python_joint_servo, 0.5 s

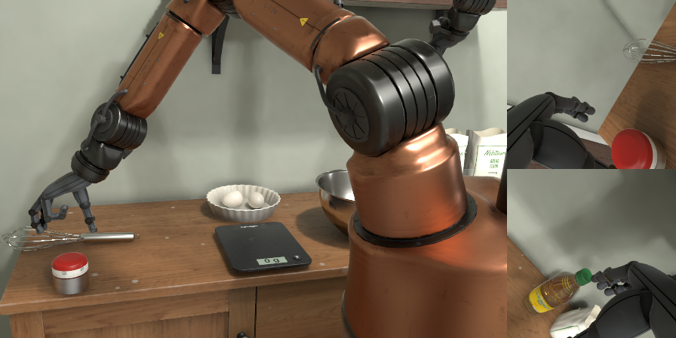R joints -18 25 -31 96 1 22 -13, 566 -258 1166, 0 0 -100, 100 0 0, 81, tips 13 -10 103, 18 89 104, 3 90 105, -11 90 102. L joints 10 52 -52 102 0 -5 43, 376 582 922, 0 -1 -100, -23 -97 0, 77, tips 12 6 105, 20 -84 105, 5 -85 105, -9 -34 56. Torso joints 215. Camera -474 480 1280, 92 -26 -29, -26 -96 3
right.servo_j([-0.319, 0.429, -0.544, 1.684, 0.016, 0.388, -0.236])
right.gripper.move(0.081)
right.move_thumb(0.013, -0.010, 0.103)
right.move_index(0.018, 0.089, 0.104)
right.move_middle(0.003, 0.090, 0.105)
right.move_ring(-0.011, 0.090, 0.102)
left.servo_j([0.172, 0.914, -0.912, 1.776, 0.006, -0.087, 0.755])
left.gripper.move(0.077)
left.move_thumb(0.012, 0.006, 0.105)
left.move_index(0.020, -0.084, 0.105)
left.move_middle(0.005, -0.085, 0.105)
left.move_ring(-0.009, -0.034, 0.056)
torso.move(0.215)

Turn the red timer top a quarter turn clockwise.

left.servo_j([0.203, 0.925, -0.898, 1.750, 0.007, -0.091, 0.755])
left.gripper.move(0.078)
left.move_ring(-0.009, -0.034, 0.055)
